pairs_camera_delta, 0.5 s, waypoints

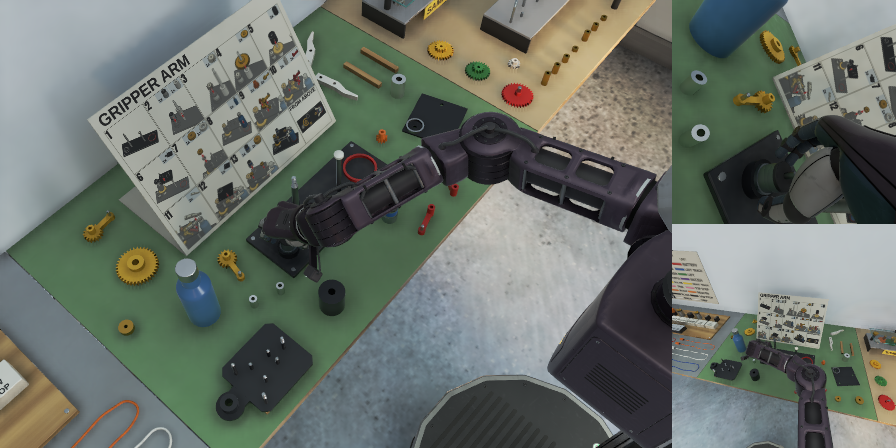R -86 29 1132, 9 29 95, -94 -30 18, 41, tips 13 12 104, 20 65 105, 5 66 105, -8 33 54, -18 33 50. Base. Camera 1022, 0 -53 -85

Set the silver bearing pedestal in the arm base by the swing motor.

position x=+0 y=-26 z=-41 rotation rx=+0.0 ry=-0.1 rz=+0.0 grip=+3 thumb thumb_x=+0 thumb_y=+0 thumb_z=+0 index index_x=+0 index_y=+2 index_z=+0 middle middle_x=+0 middle_y=+2 middle_z=+0 ring ring_x=+0 ring_y=+1 ring_z=+1 little little_x=+0 little_y=+0 little_z=+0
